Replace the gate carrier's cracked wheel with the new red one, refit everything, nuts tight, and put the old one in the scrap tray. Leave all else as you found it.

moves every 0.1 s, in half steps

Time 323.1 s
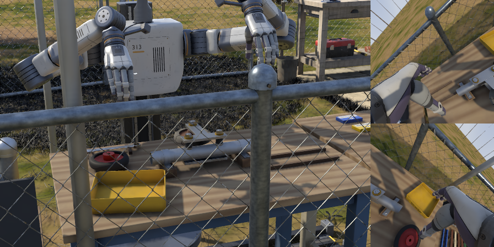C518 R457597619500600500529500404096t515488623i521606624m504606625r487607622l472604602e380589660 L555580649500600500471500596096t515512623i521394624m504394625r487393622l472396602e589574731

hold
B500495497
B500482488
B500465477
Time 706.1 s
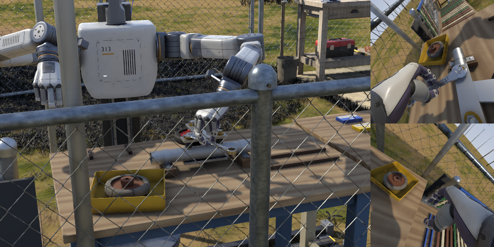C518 R409605608500600500517500401045t515517624i524576626m506577625r490540566l479539559e333578670 L515632612499600500579501561012t515468625i524441625m506441625r489457556l478458551e557582704

L471500483500538500500
L471498485500538500500e460502458
L469498485500538500500
L467498488500538500500
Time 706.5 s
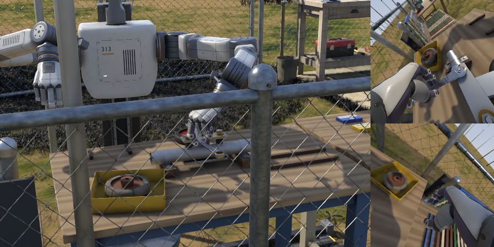C518 R409605608500600500517500401045t515517624i524576626m506577625r490540566l479539559e333578670 L511632609500600500592500540012t515469625i524441625m506441625r489457556l478458551e550583697

L467498490500536500500
L470498491500534500500
L472498495500530500500
L474498497500526500500
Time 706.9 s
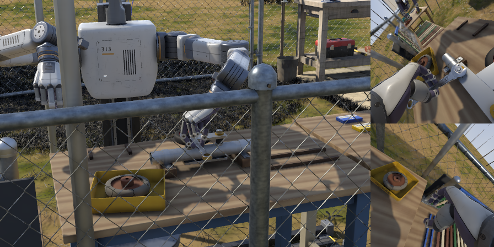C518 R409605608500600500517500401045t515517624i524576626m506577625r490540566l479539559e333578670 L507632608500600500598500520012t516469625i524442625m506442624r489457556l478458551e542585690

L476498497500520500500
L476498497500518500500t501475491i499508497m499506497
hold
hold
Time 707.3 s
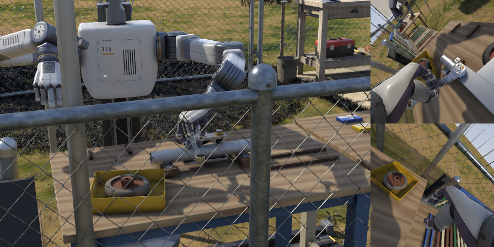C518 R409605608500600500517500401045t515517624i524576626m506577625r490540566l479539559e333578670 L505632608500600500599500511013t516470625i524442625m506442624r489457556l478458551e537585687

hold
hold
L494498500500496502500t500477492i499507498m500504498
L498498502500490502500t500478492i499506498
L504498504500484502500t500480493m500503498
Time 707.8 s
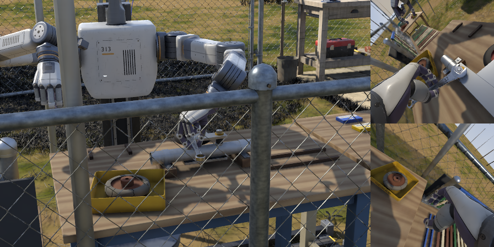C518 R409605607500600500517500401045t515517624i524576626m506577625r490540566l479539559e333578670 L505632608500600500599500515013t515469625i525441626m506441625r489457556l478458551e538585688

L508498502500482500500t500481494i499505498
L510498496500486500500t501483495m500505498
L511498487
L513498479i498507498m500507497
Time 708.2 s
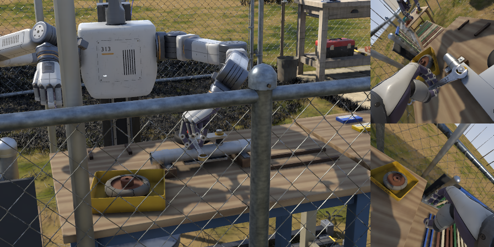C518 R409605608500600500517500401045t515517624i524576626m506577625r490540566l479539559e333578670 L507632607500600500597501522013t514467625i525440626m506439625r489457556l478458551e541585689

L511494475t501485495
L511474479
L510456492500496498500
L515456515500484498500e537470526
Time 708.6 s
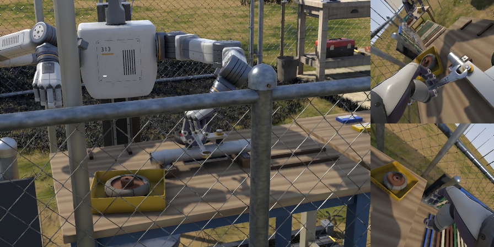C518 R409606607500600500517500401045t515517624i524576626m506577625r490540566l479539559e333578670 L509628603500600500597500523013t514467624i524440626m506439625r489457556l478458551e536584686

L520474541500468498500e587474566
L525488559500458500500e604478583
L525492569500452502500
L530496585500442502500
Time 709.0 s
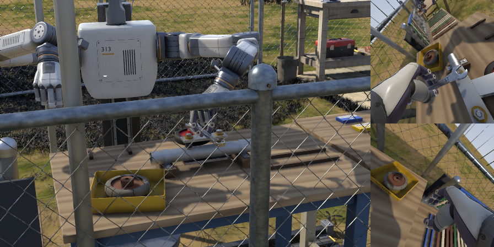C518 R409606608500600500517500401045t515517624i524576626m506577625r490540566l479539559e333578670 L514625613501600500589499546013t514467624i524440626m506439625r489457556l478458551e553579700

L533496601500432500500
L538498616500422500500t502486496
L538498626500416502500e571480651
L538498630500412502500e555490645
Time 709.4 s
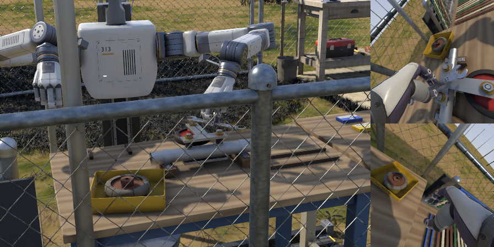C518 R409605608500600500517500401045t515517624i524576626m506577625r490540566l479539559e333578670 L522624636501600499550500586013t514467625i524440626m506439625r489457556l478458551e570576727

L538500630500410502500e541506636
L538500628502410502500e528522621
L540502624502414502500e519530611
L535508602502428500500
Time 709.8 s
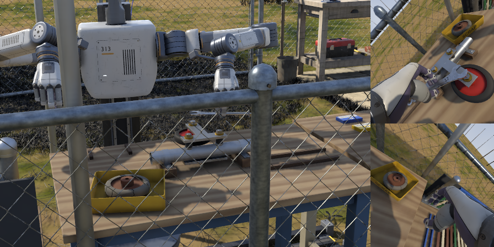C518 R409606608500600500517500401045t515517624i524576626m506577625r490540566l479539559e333578670 L528624658499600499502501600013t514467625i524440626m506439625r489457556l478458551e576579751

L526520573502446500500
L512532537504470498500
L503540516
L500530504
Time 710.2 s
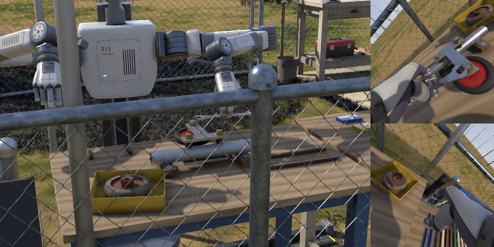C518 R409605608500600500517500401045t515517624i524576626m506577625r490540566l479539559e333578670 L532629668500600499477500597013t514467625i524440626m506439625r489457556l478458551e577582759

L500514500
L500502500
hold
hold
hold
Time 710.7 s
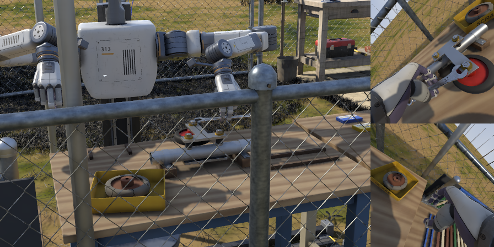C518 R409605607500600500517500401045t515517624i524576626m506577625r490540566l479539559e333578670 L532631668500600500477500597013t514467625i524440626m506439625r489457556l478458551e577583758

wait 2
L494500502500492502500
L488504505500486502500
L482504501500486500500
L484502495t503485495
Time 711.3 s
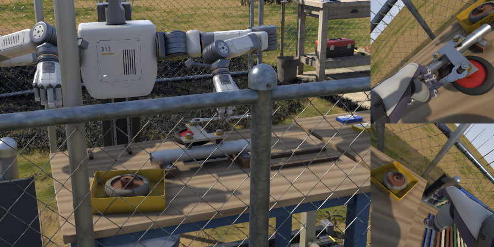C518 R409605608500600500517500401045t515517624i524576626m506577625r490540566l479539559e333578670 L530632668499600500471500596013t514467625i524440626m506439625r489457556l478458551e577582756

L488500495
hold
L498498500
hold
hold
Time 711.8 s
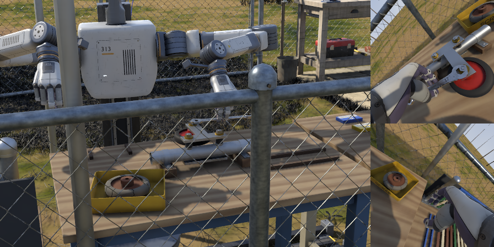C518 R409605608500600500517500401045t515517624i524576626m506577625r490540566l479539559e333578670 L529632668500600500470500595013t515467624i524440626m506439625r489457556l478458551e577581754

L492498494t504479493i498510497m499510496
L488500491t504477492i498511497m499511496
L486500491i498511496m499511495
L492500494500502500500m500511495
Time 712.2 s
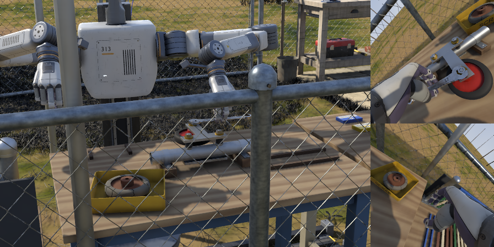C518 R409605608500600500517500401045t515517624i524576626m506577625r490540566l479539559e333578670 L527632666500600500470500595012t514467624i524440626m505439625r489457556l478458551e576580752

L497498488500514500500
L503498482500526500500
L505498476498532500500
L503498474498534500500
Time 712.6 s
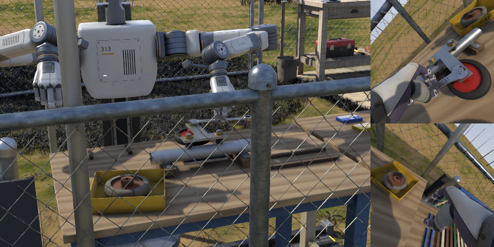C518 R409605608500600500517500401045t515517624i524576626m506577625r490540566l479539559e333578670 L527632664500600500480500598012t515468625i524441626m506440625r489457556l478458551e576581752

L501498472500534500500
L501498470500534500500
L499498470500534500500
L497498472498532500500i498509497m499508496
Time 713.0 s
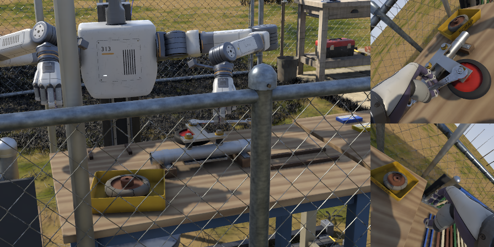C518 R409605608500600500517500401045t515517624i524576626m506577625r490540566l479539559e333578670 L527632659500600501506499600012t515469625i524442625m506441624r489457556l478458551e576581751

L495498474498528500500e497488486
L495500478498524500500
L495498480500520500500m500506497
L495498482500516502500
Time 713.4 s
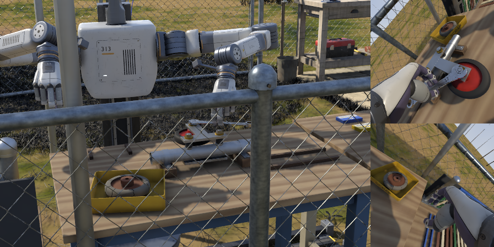C518 R409605608500600500517500401045t515517624i524576626m506577625r490540566l479539559e333578670 L527632656500600500522500597013t515469625i524442625m505442624r489457556l478458551e576579749

L495498486498510502500
L498498490
hold
Lt502474490m500505498
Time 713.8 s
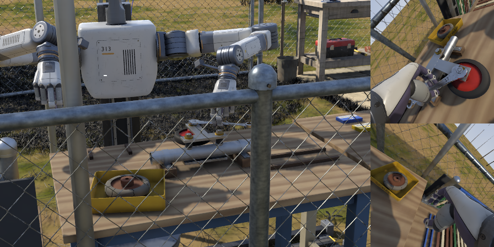C518 R409605608500600500517500401045t515517624i524576626m506577625r490540566l479539559e333578670 L527632655499600500527500596013t515470625i524442625m505442624r489457556l478458551e576579749

hold
L496498490500502500500
L495498488500506500500
L495498488500508500500
Li499506498
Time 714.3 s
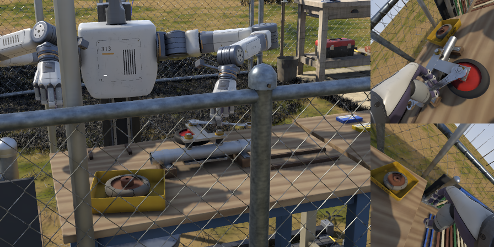C518 R409605608500600500517500401045t515517624i524576626m506577625r490540566l479539559e333578670 L526632654499600501530500595013t515471625i524443625m505443624r489457556l478458551e576579748

Lm500503499
hold
hold
L498498494498494500500t501475491i499505498m500502499
L498498498498488500500t501476493i500504499m500501500
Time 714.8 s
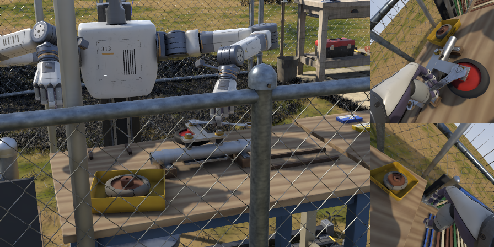C518 R409605608500600500517500401045t515517624i524576626m506577625r490540566l479539559e333578670 L526632654499600500530500596013t515471625i524443625m505443624r489457556l478458551e576579748

L500498504498482500500t501478493i500503499m501500500
L502498508500480500500
L506498508500484500500t501480494m500503499
L512498507500490500500t501482494m499505498
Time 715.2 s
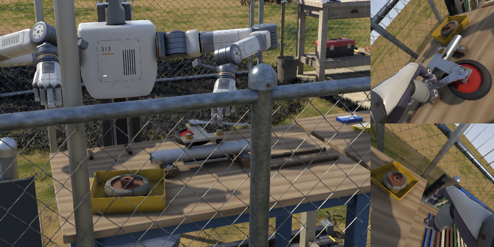C518 R409605607500600500517500401045t515517624i524576626m506577625r490540566l479539559e333578670 L527632656499600500518500598013t515467624i525440626m506439626r489457556l478458551e576580750

L522498505500494500500t501483495i498507498
L530496503t501484495
L528478501
L514460501
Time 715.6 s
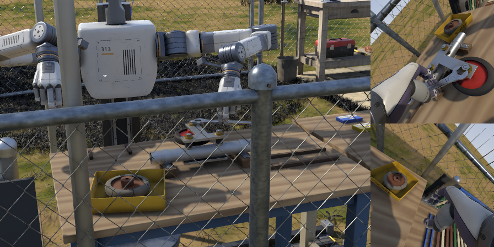C518 R409605607500600500517500401045t515517624i524576626m506577625r490540566l479539559e333578670 L532630656499600500516501599013t514467624i524440626m506439626r489457556l478458551e576581753

L466452498500492498500m500507497
L416460494502484498500t502485495
L375470490502480500500e480446409
L363480489500478500500e467436391
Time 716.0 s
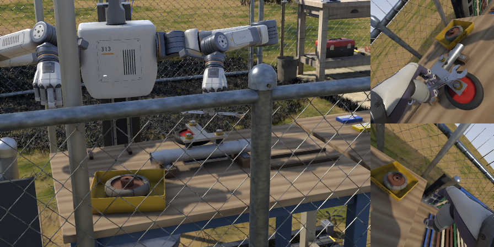C518 R409605607500600500517500401045t515517624i524576626m506577625r490540566l479539559e333578670 L516622655500600500506500600013t514467624i524440626m506439626r489457556l478458551e575575744

L359490493500478500500
L358498495500476500500
L358508499500476502500
L360518503500476500500e405456362
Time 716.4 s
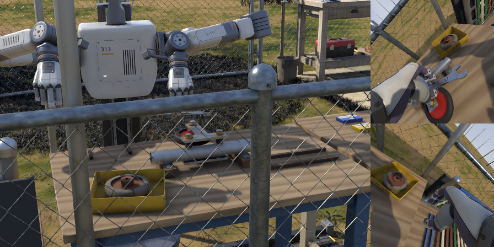C518 R409605608500600500517500401045t515517624i524576626m506577625r490540566l479539559e333578670 L489623655500600500491500600013t514467624i524440626m506439626r489457556l478458551e564564719

L362530509500476500500e389464367
L364538513500476500500e374476372
L367544515500478502500e364492384
L367544515500478502500
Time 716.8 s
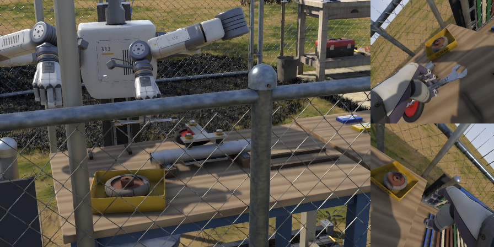C518 R409605607500600500517500401045t515517624i524576626m506577625r490540566l479539559e333577670 L466629656500600500478500597013t514467624i524440626m506439626r489457556l478458551e540559695

L369546516500478502500
L373548518500478500500
L395554521500484500500e371530446
L423560524500492500500
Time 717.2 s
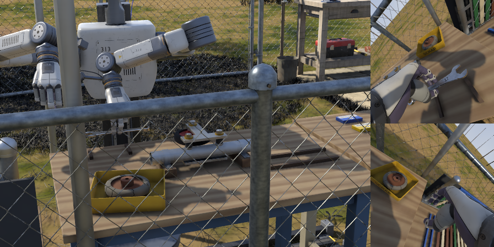C518 R409606607500600500517500401045t515517624i524576626m506577625r490540566l479539559e333578670 L440640660500600500464500593013t514467624i524440626m506439626r489457556l478458551e512564680

L449568525
L461570524
L475558519
L485540513e480540491
